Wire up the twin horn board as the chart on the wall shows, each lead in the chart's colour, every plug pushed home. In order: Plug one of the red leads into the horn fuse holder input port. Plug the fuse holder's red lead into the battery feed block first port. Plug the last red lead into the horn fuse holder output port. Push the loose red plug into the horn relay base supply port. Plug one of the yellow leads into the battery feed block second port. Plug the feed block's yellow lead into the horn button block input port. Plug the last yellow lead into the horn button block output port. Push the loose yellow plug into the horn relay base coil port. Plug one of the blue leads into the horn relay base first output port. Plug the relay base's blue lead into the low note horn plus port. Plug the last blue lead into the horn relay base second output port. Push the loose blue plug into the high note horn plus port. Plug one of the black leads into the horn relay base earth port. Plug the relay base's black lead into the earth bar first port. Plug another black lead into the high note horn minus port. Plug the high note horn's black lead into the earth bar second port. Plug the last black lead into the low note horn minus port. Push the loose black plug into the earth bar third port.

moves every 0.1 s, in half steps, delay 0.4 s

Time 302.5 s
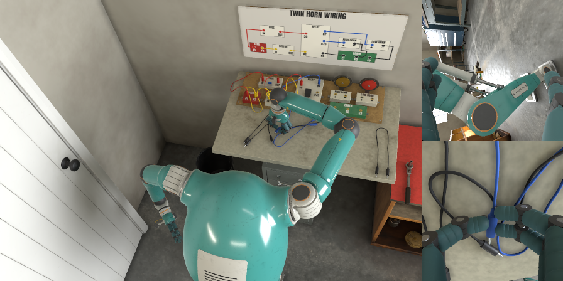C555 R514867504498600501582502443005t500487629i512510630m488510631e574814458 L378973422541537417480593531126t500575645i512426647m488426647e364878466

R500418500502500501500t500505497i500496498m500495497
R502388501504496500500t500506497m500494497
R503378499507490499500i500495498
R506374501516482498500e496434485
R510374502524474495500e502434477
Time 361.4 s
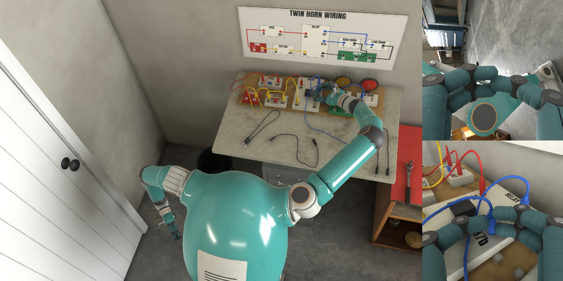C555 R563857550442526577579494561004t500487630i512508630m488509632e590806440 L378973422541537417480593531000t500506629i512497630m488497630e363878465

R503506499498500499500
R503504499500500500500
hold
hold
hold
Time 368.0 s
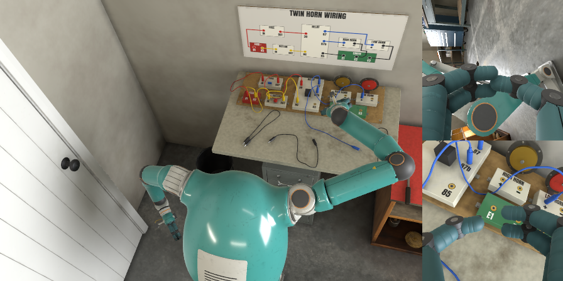C555 R577847510512570570596473511018t500482629i512517630m488517630e601794402 L378973422541537417480593531000t500506629i512497630m488497630e363878465

R526522437457468503500
R526524441460462502500e500498496
R523526447463456499500e498496504
R522526451466450498500e498494510
R521530457469448495500e499500517
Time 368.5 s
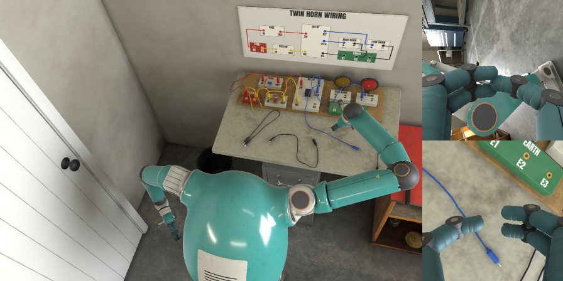C555 R584853489503593537591482537018t500482629i512517630m488517630e602795395 L378973422541537417480593531000t500506629i512497630m488497630e363878465

R518532464473450492500e498498519
R512534473480456491500
R509528484486468492500
R506518492493484497500
R501506498498494499500
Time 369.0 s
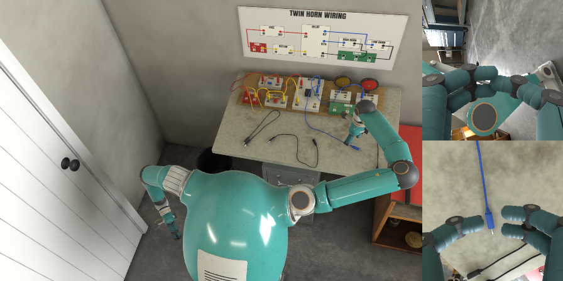C555 R589861475497600507565497576018t500482629i512517630m488517630e602794397 L378973421541537417480593531000t500506629i512497630m488497630e363878465

hold
R500500500
hold
hold
hold
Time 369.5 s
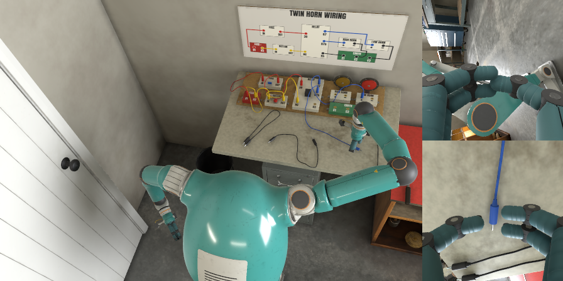C555 R591865473500600501553499585018t500482629i512517630m488517630e602794399 L378973422541537417480593531000t500506629i512497630m488497630e363878465

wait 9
R498518504498514499500
R498536505498526499500
R500536504498520499500
R500528500
R500518500500502500500
R500512500
R500510500
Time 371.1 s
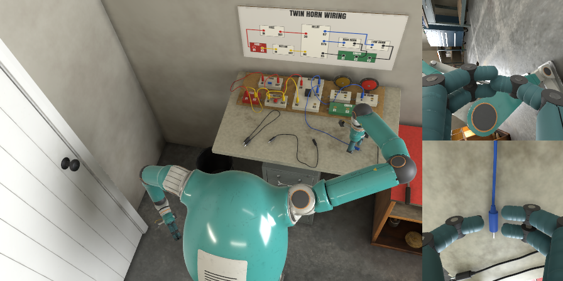C555 R590870474500600500563500578018t500482629i512517630m488517630e602795402 L378973422541537417480593531000t500506629i512497630m488497630e363878465

Rm500501501
Rt500499501i500501501
Ri500501502
hold
Rt500504501i500496501m500496501
hold
Rt500504501i500496501m500496501
R501510498t500503501i500496501m500496501
Rt500503501i500496501m500496501
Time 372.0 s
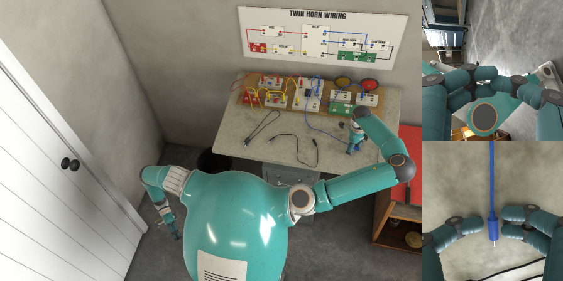C555 R590872474500600500564500577018t500482629i512517630m488517630e602795402 L378973421541537417480593531000t500506629i512497630m488497630e363878465

Ri500496501m500496501
Rt500498500i500496500m500501500
Rt500500499i500500499m500499499
Rt500503499i500498499m500497499
Rt500504499
